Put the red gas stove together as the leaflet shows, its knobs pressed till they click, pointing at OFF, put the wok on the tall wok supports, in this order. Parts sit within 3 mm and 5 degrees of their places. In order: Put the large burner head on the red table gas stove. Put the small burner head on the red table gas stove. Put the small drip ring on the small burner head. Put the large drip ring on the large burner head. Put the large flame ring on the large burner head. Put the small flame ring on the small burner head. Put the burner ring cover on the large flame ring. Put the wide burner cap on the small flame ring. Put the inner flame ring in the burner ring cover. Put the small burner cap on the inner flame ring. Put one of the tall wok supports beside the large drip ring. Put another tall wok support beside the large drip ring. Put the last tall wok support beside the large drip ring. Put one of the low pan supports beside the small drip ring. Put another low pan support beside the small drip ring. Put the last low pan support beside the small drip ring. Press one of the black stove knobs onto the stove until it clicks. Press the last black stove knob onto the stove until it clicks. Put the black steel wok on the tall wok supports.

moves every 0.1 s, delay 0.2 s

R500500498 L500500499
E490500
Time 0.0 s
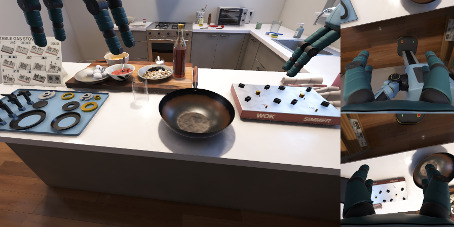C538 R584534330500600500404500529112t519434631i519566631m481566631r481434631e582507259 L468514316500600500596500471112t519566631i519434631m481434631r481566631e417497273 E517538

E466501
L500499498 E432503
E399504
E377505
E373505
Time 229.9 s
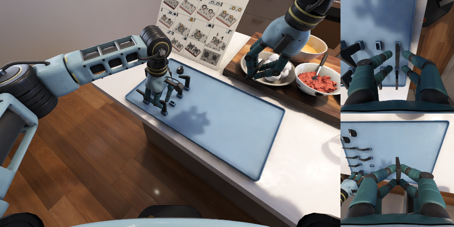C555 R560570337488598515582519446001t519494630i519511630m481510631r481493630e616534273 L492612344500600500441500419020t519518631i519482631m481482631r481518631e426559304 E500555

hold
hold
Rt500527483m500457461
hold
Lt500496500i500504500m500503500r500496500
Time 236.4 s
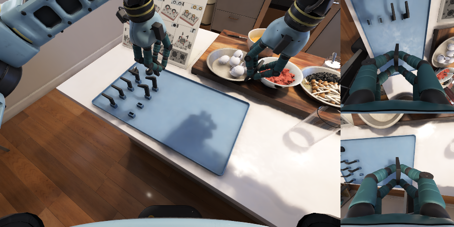C555 R560571337488598515582518446001t519493630i519510630m481510630r481493630e617534273 L492571344516598511563481575001t518507630i519490631m481490630r481507630e421542303 E500555

B500444467
B500441465
B500439464
B500437462
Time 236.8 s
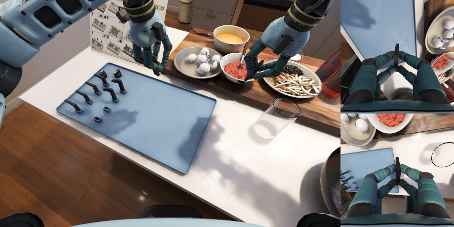C555 R560571337488598515582518446001t519493630i519510630m481510630r481493630e613534274 L492571344516598511563482575001t518507630i519490631m481490630r481507630e417542301 E500555

B500434461
B500432460
L500499498 B500431459
B500431458
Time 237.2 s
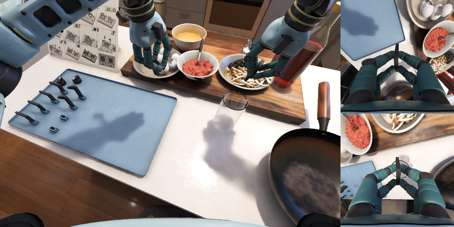C555 R560571337488598515582518446001t519493630i519510630m481510630r481493630e612534274 L492571344516598511563482575001t518507630i519490631m481490630r481507630e416542301 E500555

B500430458
B500430459
B500430459
B500431459
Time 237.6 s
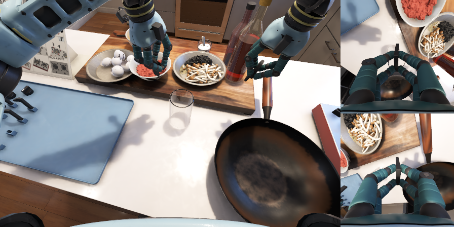C555 R560571337488598515582519446001t519493630i519510630m481510630r481493630e616534273 L492571344516598511563482575001t518507630i519490631m481490630r481507630e420542302 E500555

B500432459
B500433460
B500435462
Lt500472482m500542463 B500437463
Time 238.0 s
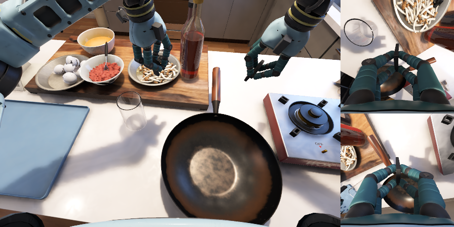C555 R560571337488598515582519446001t519493630i519510630m481510630r481493630e612534274 L492571344516598511563482575001t518507630i519490631m481490630r481507630e415542301 E500555

B500440464
B500443466
B500446468
B500449470
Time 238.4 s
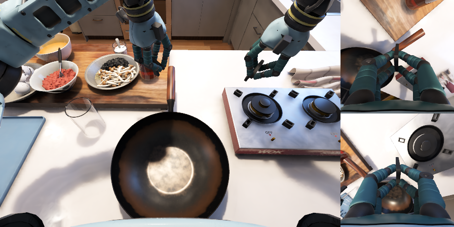C555 R560571337487598515582519446001t519493630i519510630m481510630r481493630e612534274 L492571344516598511563482575001t519507630i519490631m481490630r481507630e415542301 E500555

B500452472
B501456474
B501461476
B501466479
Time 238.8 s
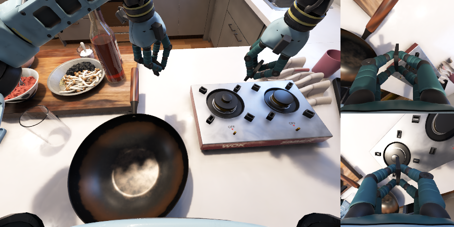C555 R560571337487598515582519446001t519493630i519510630m481510630r481493630e613534274 L491571344516598511563482575001t519507630i519490631m481490630r481507630e416542301 E500555

B500470482
B500475485
Rt500525485i500457462m500457459r500541463 B500480488
B501485491
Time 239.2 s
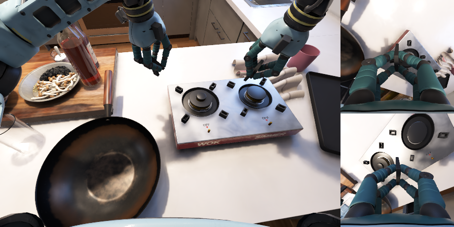C555 R559571337488598515582519446001t519493630i519510630m481510630r481493630e614534274 L491571344516598511563482575001t519507630i519490631m481490630r481507630e417542302 E500555

B501490494
B500495497
hold
hold
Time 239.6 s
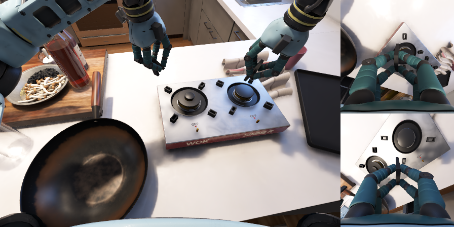C555 R559571337487598515582519446001t519493630i519510630m481509630r481493630e615534273 L491571344516598511563482575001t519507630i519490631m481490630r481507630e419542302 E500555

hold
hold
hold
L504507504498500503500
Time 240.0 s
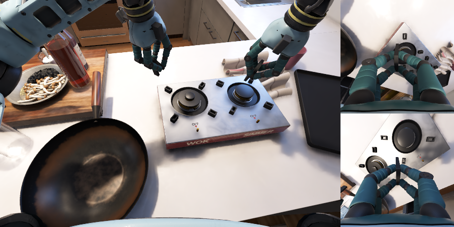C555 R560571337488598515582519446001t519493630i519510630m481509630r481493630e616534273 L492571344516598511563482575001t519507630i519490631m481490630r481507630e420542303 E500555

L509516510496500506500
L515530517493499511500
L520540522491497513500
L521548523492495511500
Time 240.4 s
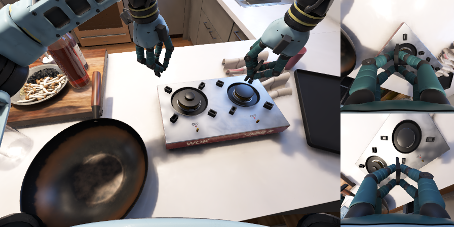C555 R560571337488598515582519446001t519493630i519510630m481509630r481493630e616534273 L493573346512599508564486576001t519507630i519490631m481490630r481507630e423542303 E500555

L518550520496494507500
L512544513499495503500
L505535506501496501500
L501522502
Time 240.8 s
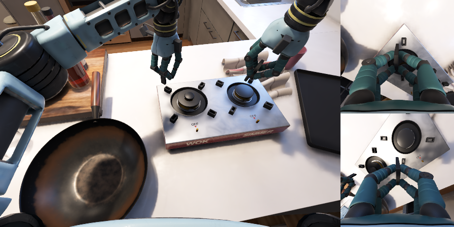C555 R560571337488598515582519446001t519493630i519510630m481509630r481493630e615534273 L500590353500600499560501580001t519507630i519490631m481490630r481507630e440546306 E500555

Li500544460m500542462
hold
hold
hold
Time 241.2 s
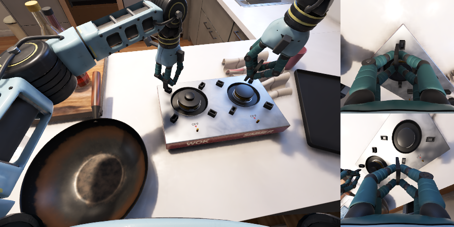C555 R560571337488598515582519446001t519493630i519510630m481509630r481493630e616534273 L501596355500600500559500581001t519507630i519490631m481490630r481507630e441549306 E500555

hold
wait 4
L500500500
L501500501500501501500
L502501503
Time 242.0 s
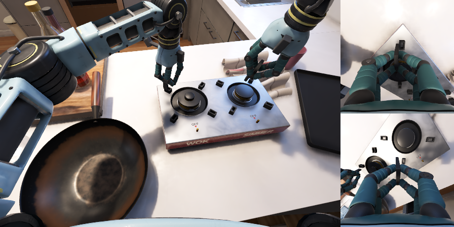C555 R560571337488598515582519446001t519493630i519510630m481509630r481493630e616534273 L501596355500600500559500581001t519507630i519490631m481490630r481507630e441549306 E500555

L503501503
L504501503500501501500t500472483
L503500503
L503500503499501501500
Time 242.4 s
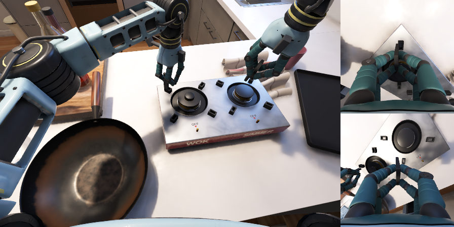C555 R560571337488598515582519446001t519493630i519510630m481509630r481493630e616534273 L501596356499600500559501581001t519507630i519490631m481490630r481507630e443549306 E500555

L502501503
L501502502500500501500
L500504501
L499505499
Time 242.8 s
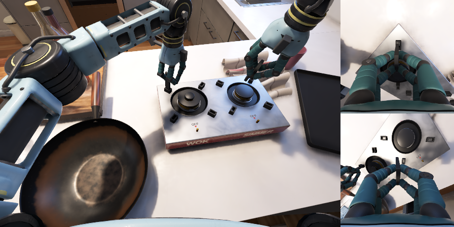C555 R560571337488598515582519446001t519493630i519510630m481509630r481493630e616534273 L503597357498600499560502580001t519507631i519490631m481490630r481507630e447549306 E500555

L499506499
L499506498
L499506498
L499506498
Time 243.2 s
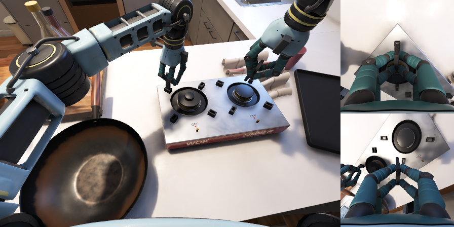C555 R560571337488598515582519446001t519493630i519510630m481509630r481493630e616534273 L503599358498600499560502580001t519507631i519490631m481490630r481507630e448549306 E500555

L499505498
L499504498
L499503498
L499502498
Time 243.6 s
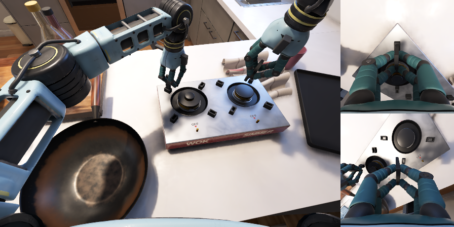C555 R560571337488598515582519446001t519493630i519510630m481509630r481493630e616534273 L503601358498600499560502580001t519507631i519490631m481490630r481507630e448551306 E500555

hold
hold
hold
L499500498t500478488i500537473m500535474r500467476
